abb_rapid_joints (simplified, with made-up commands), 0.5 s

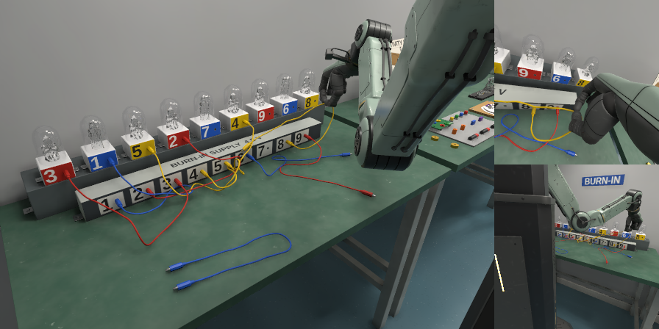R joints 76 29 91 16 -85 -9, 319 -610 162, 12 7 -99, 49 -87 0, 0, tips 23 46 129, 26 62 131, 8 54 76, -14 52 68. Torso joints 671. Base. Camera 146 427 554, 33 -79 -51, -92 -39 0
MoveAbsJ [75.9,29.1,91.0,15.7,-85.4,-9.1], v10, fine, tool0;
g_MoveTo 0.0;
Set_thumb [22.8,45.8,129.2];
Set_index [26.5,62.0,131.3];
Set_middle [8.2,53.8,75.9];
Set_ring [-14.2,52.0,67.6];
Set_torso [670.5];
Set_base [0.0,0.0,0.0];

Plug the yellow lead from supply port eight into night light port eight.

MoveAbsJ [78.2,28.0,90.9,17.5,-85.1,-12.0], v60, fine, tool0;
Set_thumb [23.3,54.2,124.7];
Set_index [27.1,53.8,126.2];
Set_middle [8.2,54.0,76.0];
Set_ring [-13.8,51.5,67.5];
Set_base [-0.2,0.0,0.0];
